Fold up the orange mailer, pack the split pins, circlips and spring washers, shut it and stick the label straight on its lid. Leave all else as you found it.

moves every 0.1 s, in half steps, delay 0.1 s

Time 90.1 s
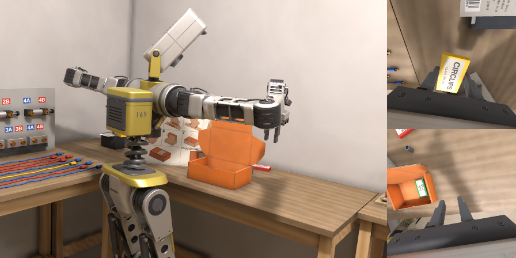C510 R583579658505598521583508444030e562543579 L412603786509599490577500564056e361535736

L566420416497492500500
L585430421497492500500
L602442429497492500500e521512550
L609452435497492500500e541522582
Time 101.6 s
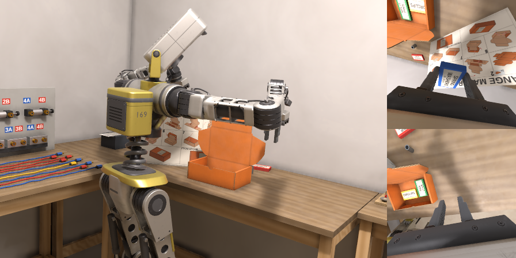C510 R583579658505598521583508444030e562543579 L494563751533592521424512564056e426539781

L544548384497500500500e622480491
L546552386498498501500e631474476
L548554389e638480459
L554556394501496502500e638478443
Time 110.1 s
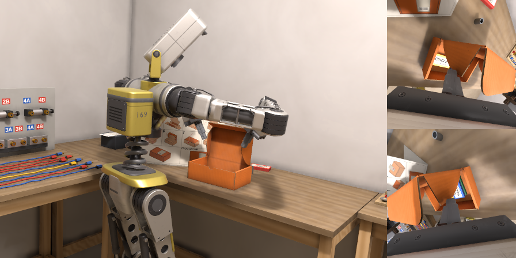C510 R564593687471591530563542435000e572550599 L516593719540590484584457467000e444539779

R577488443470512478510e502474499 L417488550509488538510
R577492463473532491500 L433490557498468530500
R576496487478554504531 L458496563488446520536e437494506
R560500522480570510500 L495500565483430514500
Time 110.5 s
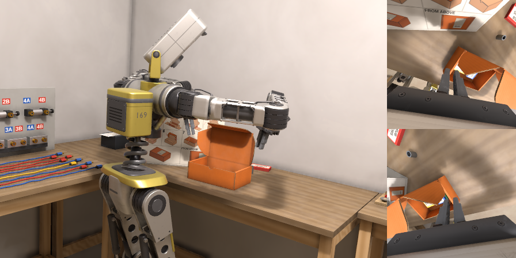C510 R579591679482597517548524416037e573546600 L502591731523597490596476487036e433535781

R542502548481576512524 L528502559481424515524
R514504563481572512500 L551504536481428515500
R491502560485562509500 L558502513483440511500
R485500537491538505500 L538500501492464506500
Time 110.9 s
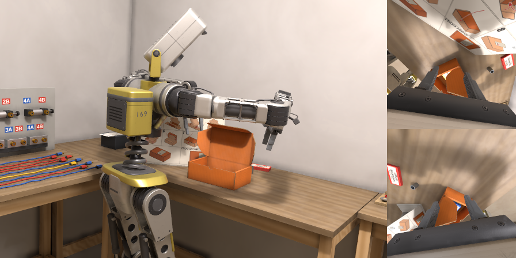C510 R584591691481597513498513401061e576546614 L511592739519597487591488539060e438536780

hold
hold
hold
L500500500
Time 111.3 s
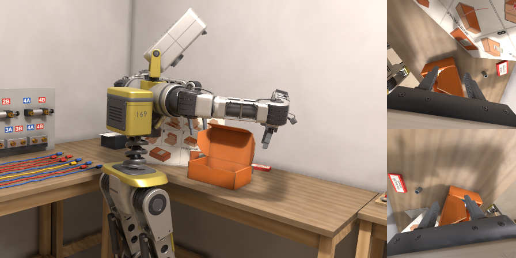C510 R583591692482597513492512401061e576546615 L513592739518597488589489545060e439536780

hold
R500502500
hold
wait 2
R473496524 L533496484
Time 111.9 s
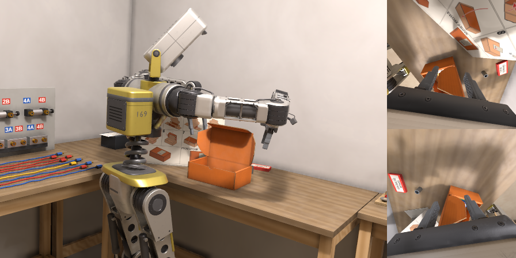C510 R583592692482597513492512401061e576546615 L513591739519597488589489544060e439536780

R447494546 L562494469499498498500e571488483
R444496541 L559496462
R450498521 L536498462
R455496510 L526498462500500500500
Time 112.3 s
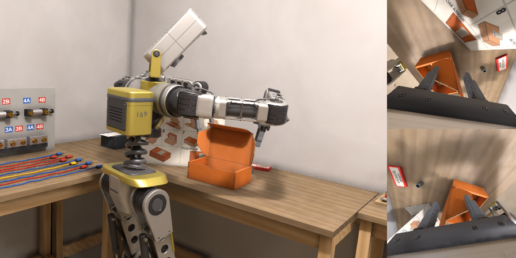C510 R574591699482597513492512401061e576546621 L523591733519597487588489545060e452534777

R458500505 L521500466502500499500
R463508485511500494500 L502506460511500491500
R465514464523498487500 L480514452521500484500
R466528456525500486500 L472526451523500484500
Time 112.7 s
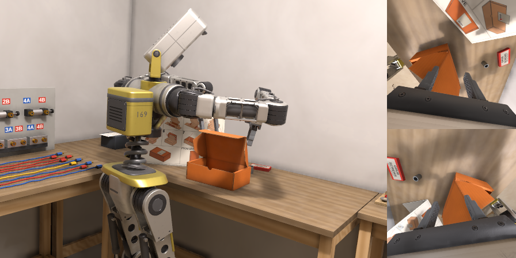C510 R566591698486597518493517402061e576547614 L525591725522597493588483544060e458532774

R471544462520500490500 L478540459519500485500
R476548473515500493500 L483548468514500489500
R478550474510500497500 L483552472508498494500
R479542476507500499500 L486542473505498494500
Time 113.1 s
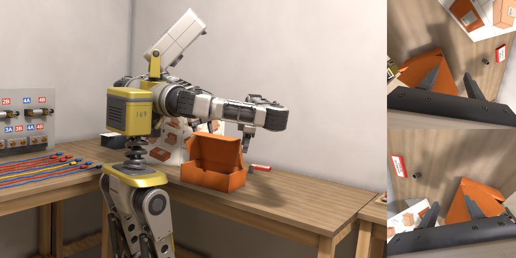C510 R561598690495595530496530405061e573550601 L520597717530595506586470540060e463532772

R480536478506500501500 L488536474
R485528481 L490526480
R485526484500502503500 L492522483
R490520490 L496516488
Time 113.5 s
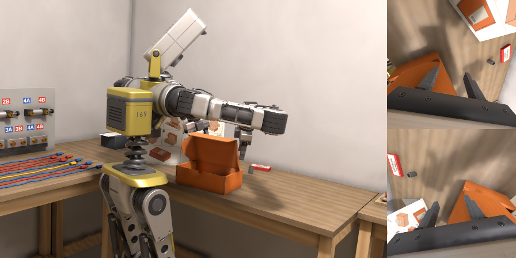C510 R558603686495594533496533406060e571551596 L517603713532594508586468540060e466535771

R494512495500500503500 L498512491497500500500
hold
hold
R496508498
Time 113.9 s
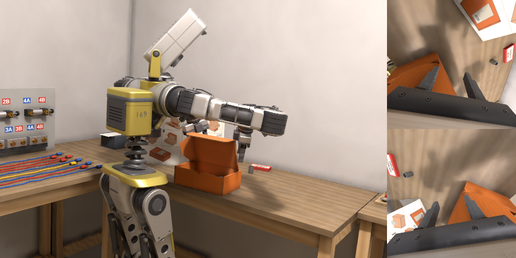C510 R557604685495595532496532405060e571551596 L516604712531595507586469540060e467536770

L500506497
R500504497500502503500 L497502500
R518490491498502504500e498486494 L484488515497498500500e473486514
R541474484494500505500 L468472530495498504500
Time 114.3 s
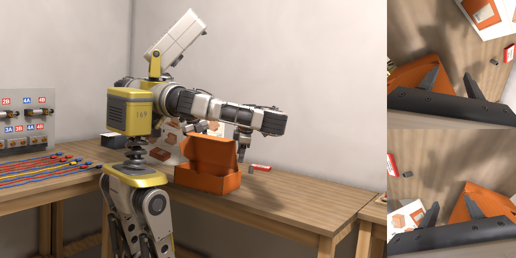C510 R557605685494595532496531405060e571551595 L516605712531595506586469540060e465535771

R551470471488500504500 L450470534490498510500
R551476458482500506500 L441476528485498514500
R552480452481500508500 L437480524484498515500
R548482455482500509500 L439482522485498514500
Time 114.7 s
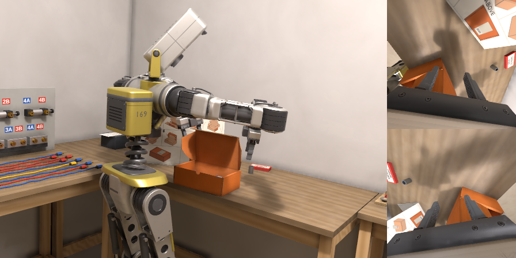C510 R568599677490597522495522403061e570547593 L505599719524597499587478544060e448532778

R529490472486500505500 L463490514492500509500
R510496490 L486498505
hold
L500500500
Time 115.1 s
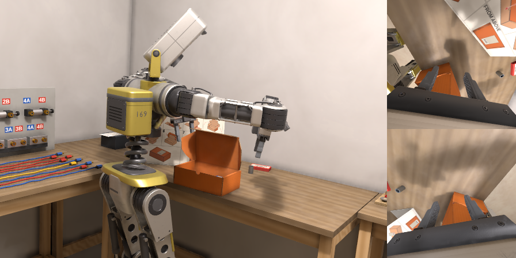C510 R573597672487598515494514401061e570547593 L498597721519598494588485545060e442533779

R496500498500498500525 L499498496498500501525
R481494485499490498500 L493494478500510503500
R461488470495480496500 L487488454502520506500
R447486468494476495500 L492486441503524508500e562476479
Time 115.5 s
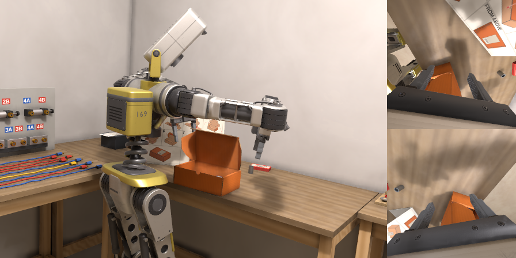C510 R570596670487598513499513401086e569546591 L497596718517598493590487541085e446531778

R443488476494478495500 L502488438502524509500
R445492495496486498500 L518494448499516506500
R451496512 L529496459
R460500521 L533498471
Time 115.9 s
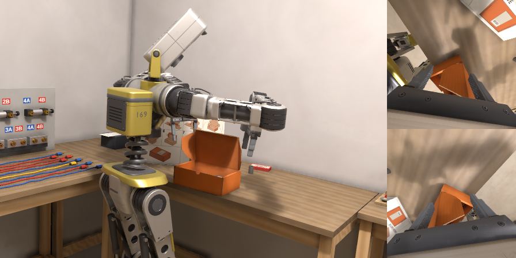C510 R558594667488599508513509401086e569546592 L499594706512599492596491527085e460528773

R469500519e510496523 L530498479
R484496518501502507500e508494519 L522496493493498498500
R495490519500504513500 L518492504488494494500
R496488521498514517500 L519488505484486492500
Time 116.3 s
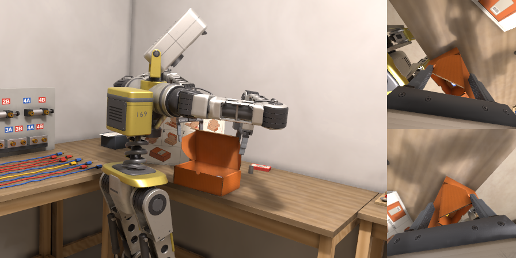C510 R553593671485599508511510401086e571545596 L505593703513599489595491529085e462529772

R492488522499522518500 L522488503482478494500
R485490519502522519500 L525490496484478492500
R480492520505516516500 L525492490487482490500
R476494518508508514500 L526494485490492487500
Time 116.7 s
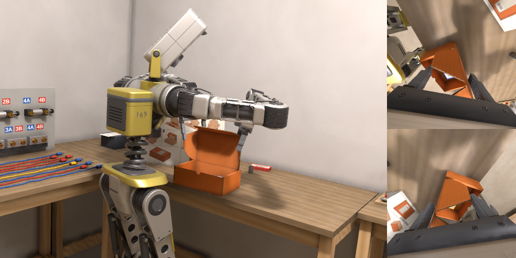C510 R551591675474596511496510401086e572546598 L509591702520596480590490543085e459532774

R475496517509502511500 L525496483493500488500
R483498511506498508500 L516498488495502491500
R492500503502498503500
hold
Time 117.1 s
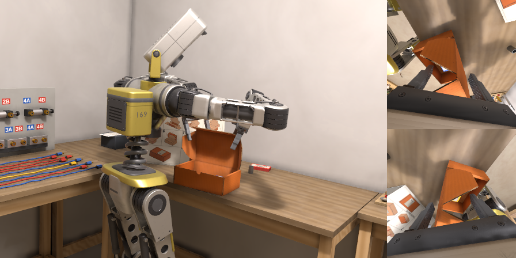C510 R547590678467593516494515401086e572547598 L513590700528593476588485545085e460533774

R502500499500500500496 L500500500500500500496
hold
hold
hold
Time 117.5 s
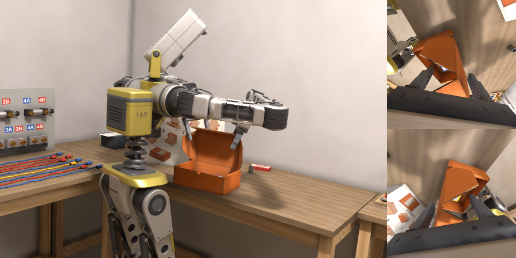C510 R547590678467593516494515401082e572547598 L513590700528593476588485545081e460533774

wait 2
R500502500500500500526 L500500500500500500526
hold
R500500500
hold
